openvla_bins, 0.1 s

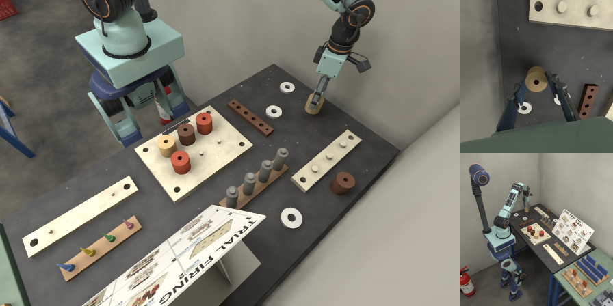R 287 -180 782, -1 54 84, -49 73 -48, 49. Base. Camera 628, 3 -54 -84

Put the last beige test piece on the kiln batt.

111 134 121 129 123 122 73 128 128 128
